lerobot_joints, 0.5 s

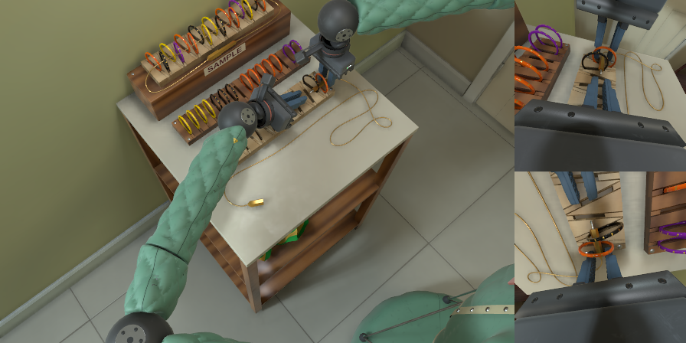R joints 93 44 -92 106 92 -89 -25, 760 -166 34, 0 0 -100, 100 -5 0, 18. L joints 84 38 -93 102 -45 34 -59, 765 -72 38, -5 -90 -43, -100 5 0, 10. Torso joints 483. Camera 337 422 1017, 32 -26 -91, -67 -74 -2
{"right_j1.pos": 93.2, "right_j2.pos": 44.0, "right_j3.pos": -92.1, "right_j4.pos": 106.5, "right_j5.pos": 91.6, "right_j6.pos": -89.0, "right_j7.pos": -24.7, "right_grip.pos": 17, "left_j1.pos": 84.0, "left_j2.pos": 38.1, "left_j3.pos": -92.6, "left_j4.pos": 102.0, "left_j5.pos": -45.5, "left_j6.pos": 33.9, "left_j7.pos": -59.1, "left_grip.pos": 9, "t1.pos": 482.6}

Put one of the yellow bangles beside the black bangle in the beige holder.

{"right_j1.pos": 95.7, "right_j2.pos": 43.9, "right_j3.pos": -92.0, "right_j4.pos": 106.2, "right_j5.pos": 93.9, "right_j6.pos": -90.3, "right_j7.pos": -24.4, "right_grip.pos": 10, "left_j1.pos": 84.3, "left_j2.pos": 38.2, "left_j3.pos": -92.6, "left_j4.pos": 102.1, "left_j5.pos": -45.4, "left_j6.pos": 34.0, "left_j7.pos": -58.9, "left_grip.pos": 9, "t1.pos": 479.7}
